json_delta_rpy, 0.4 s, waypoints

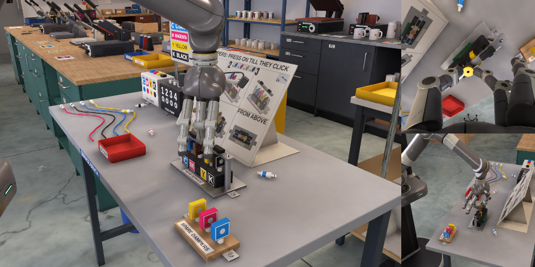R 585 255 998, 0 0 -100, -38 -92 0, 20, tips 0 -23 175, 30 101 174, 0 21 178, -30 101 174. Camera 463 -561 1332, 12 92 -37, 99 -14 -2

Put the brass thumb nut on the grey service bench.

{"arm": {"position": {"x": 0.1, "y": 0.2, "z": 1.0}, "rotation": {"roll": -0.1, "pitch": 0.0, "yaw": 51.5}, "grip": 0.03, "thumb": {"thumb_x": 0.0, "thumb_y": 12.0, "thumb_z": -4.9}, "index": {"index_x": 0.0, "index_y": -3.0, "index_z": 1.0}, "middle": {"middle_x": 0.0, "middle_y": -19.6, "middle_z": -7.3}, "ring": {"ring_x": 0.0, "ring_y": -6.5, "ring_z": 2.9}}}
